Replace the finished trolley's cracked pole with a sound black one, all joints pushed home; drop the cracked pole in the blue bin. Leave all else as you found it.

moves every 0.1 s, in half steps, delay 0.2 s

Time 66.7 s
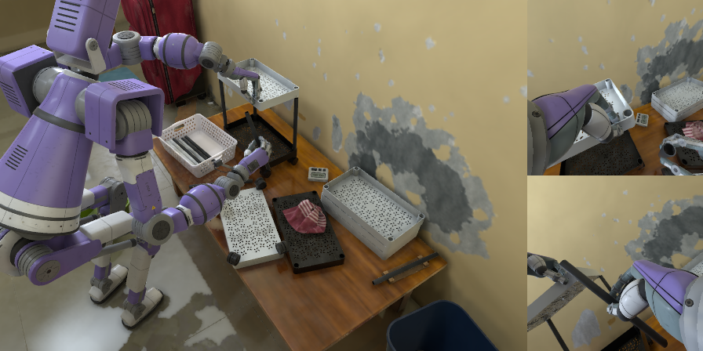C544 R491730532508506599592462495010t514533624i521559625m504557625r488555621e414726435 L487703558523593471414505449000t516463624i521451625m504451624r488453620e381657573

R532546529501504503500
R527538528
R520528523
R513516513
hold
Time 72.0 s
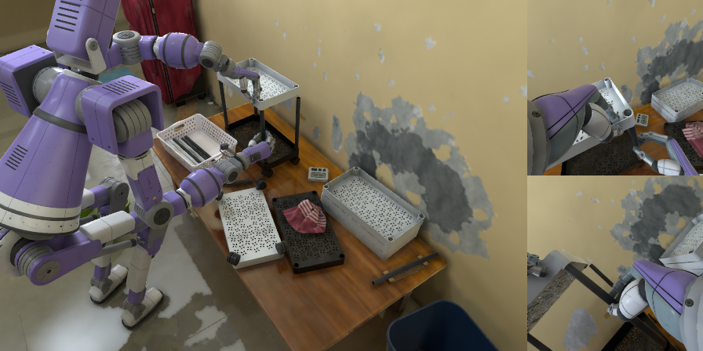C544 R494735548515507599598486486010t513533624i521559625m504557625r488555620e410731454 L487702557523593471414505449000t516463624i521451625m504451624r489453620e381657573

Rt502528488r500498499
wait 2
L500506500
R500494500 L500508500
L500510500
R499492502 L500512500
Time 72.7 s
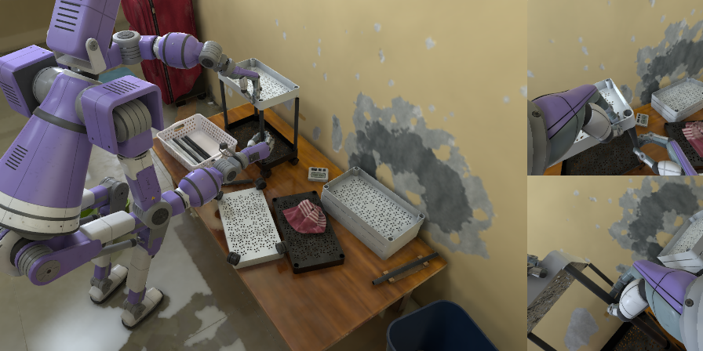C544 R493735548515507599598488486010t514533624i521559625m505557625r488555620e409731454 L487702558523593471414505449000t515463624i521451625m504451624r489452620e381657573

hold
Rt503529488i499485494 L500512500
R498492499
hold
hold
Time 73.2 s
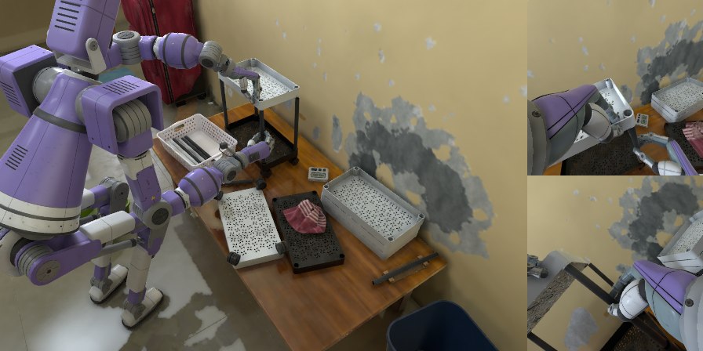C544 R493735548515507599598488486010t513533624i521559625m505558625r488555620e409731454 L487702558523593471414505449000t516463624i521451625m504451624r489453620e381657573

hold
R500498500 L500510500
R500502500t504528488m500490496r501497499 L500508500m501503498r500502499
R500506500 L500506500
R500508500 L500504500
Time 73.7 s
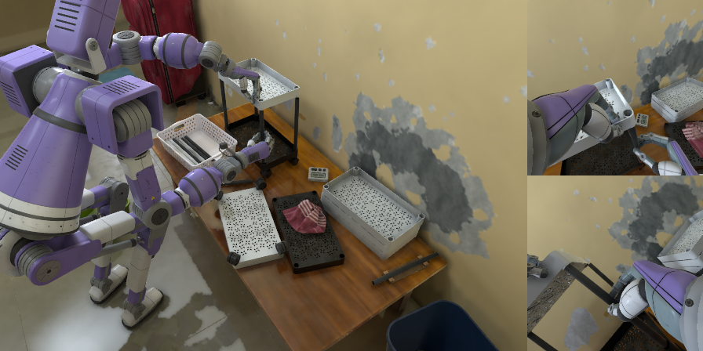C544 R493735548515507599598488486010t513533624i521559625m505558625r488555620e409731454 L487702558523593471414505449000t516463624i521451625m504451624r489453620e381657573

L500502500
Lm500504497r500503498
hold
hold
Rt503527489m500491496
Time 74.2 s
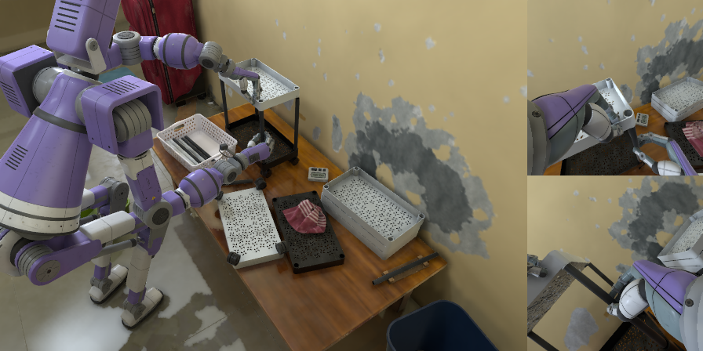C544 R493736548515506599598488486010t514533624i521559625m505557625r488555620e409731454 L487703558523593471414505449000t515463624i521451625m504451624r488452620e381657573

hold
R499504497
Lm500503499
hold
hold
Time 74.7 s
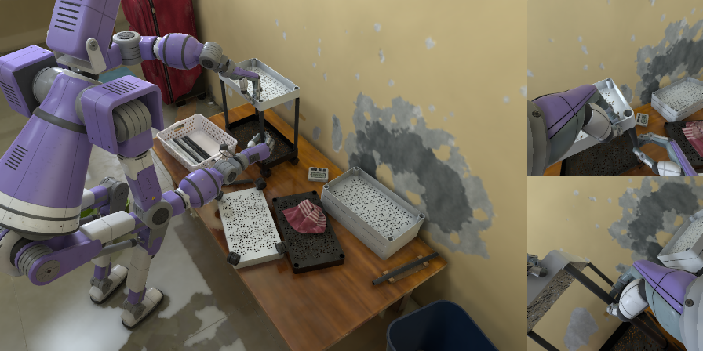C544 R493736548515507599598488486010t515533624i522559625m505557625r488555620e409731454 L487703557523593471414505449000t515463624i521451625m504451624r488452620e381657573

R500498500 L499500502
R500492500 L500502500
R500486500t503527489i498486495 L500504500
R500482500 L500506500
hold
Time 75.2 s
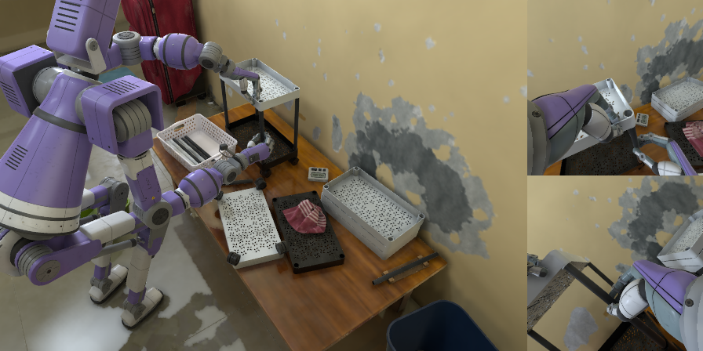C544 R493736548515507599598488486010t514533624i522559625m505557625r488554620e409731454 L487703557523593471414505449000t515463624i521451625m504451624r488452620e381657573

hold
hold
R500498500t505525490i501487495
R500504500 L499508497
R500510500 L499506497
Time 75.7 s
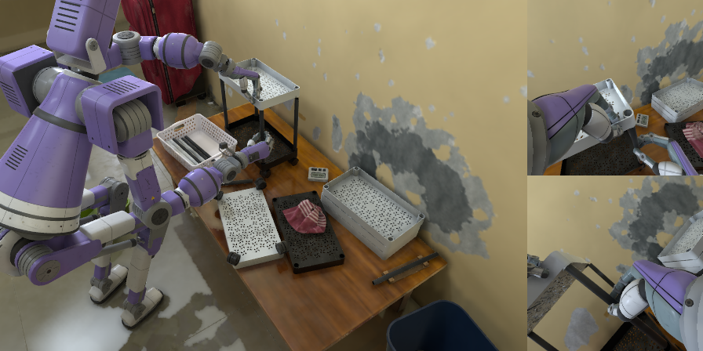C544 R493735548515507599598488486010t513533624i519559625m505557625r488554620e409731453 L488702558523593471414505449000t515463624i521451625m504451624r488452620e381657573

R500512500 L500504500
L500502500
R499506497
hold
hold
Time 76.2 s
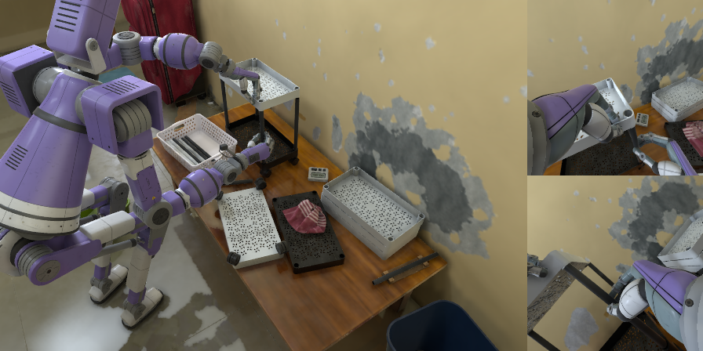C544 R493736549515506599598488486010t515533624i521559625m505557625r488554620e410731454 L487703558523593471414505449000t515463624i521451625m504451624r488452620e381657573

L500498500
hold
hold
L498498499
R498504499501498498500 L497500497
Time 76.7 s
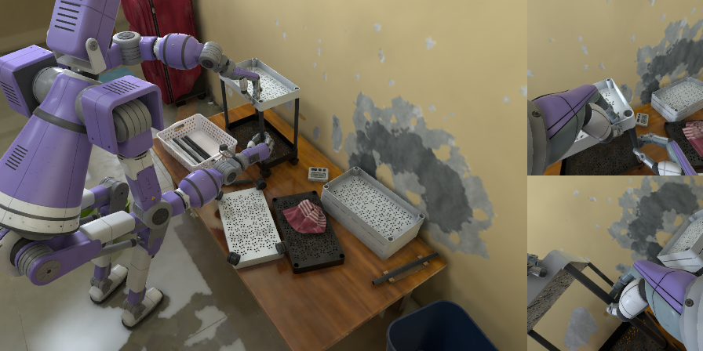C544 R493736548515507599598488486010t515533624i521559625m505557625r488554620e409731453 L487703557523593471414505449000t515463624i521451625m504451624r488452620e381657573

L497500495
R499502497503500499500 L497498495
L497498495
R498502499 L498498493502500501500i497524487r501503499
R498502499503500499500 L498500493
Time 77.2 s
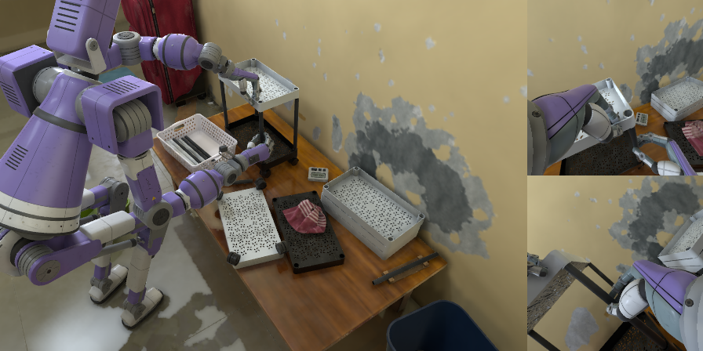C544 R493737548515505599598487486010t515533624i521559625m505557625r488554620e410731453 L487703557523593471414505449000t515463624i521451625m504451624r488452620e380658574

L498500493
hold
hold
hold
R499502502 L499500496
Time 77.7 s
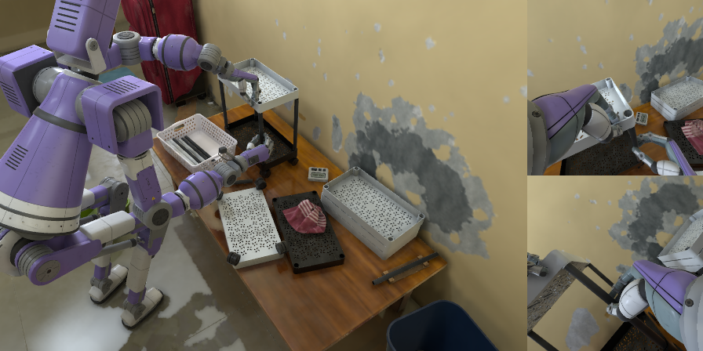C544 R493737547515504599598486486010t515533624i521559625m505557625r488554620e409731453 L486703556523593472414505449000t515463624i521451625m504451624r489452620e380657574

R500502500503500499500 L498500493501502503500
R498502499 L498500493
R498502499502500501500 L498500493502500501500
R499502502502500501500
hold
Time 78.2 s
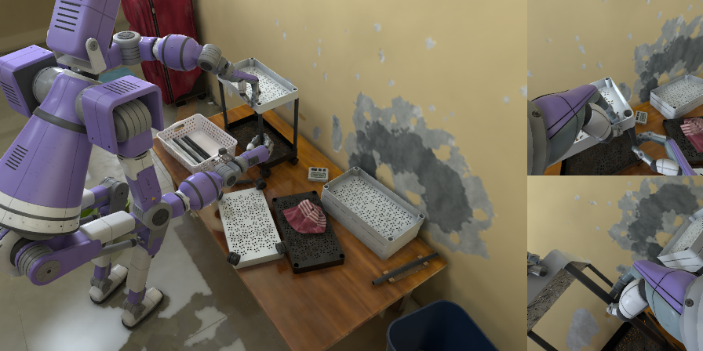C544 R492737547515503599598486486010t515533624i521559625m505557625r488554620e409731453 L486704555521594472414505450000t515463624i521451625m504451624r489452620e381657573

hold
hold
hold
L503498499
hold
R502498501501500503500 L504496499
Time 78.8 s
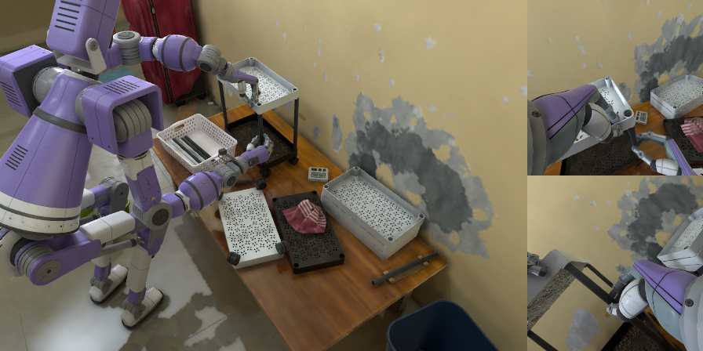C544 R492738547515502599598486486010t515533624i521559625m505557625r488554620e409731453 L486704554522594473414505449000t515463624i521451625m504451624r489452620e381657573

hold
L504498499502500501500
R501500503499500502500 L503498499t504470485r500502499
Rt502525491 L503498499
hold
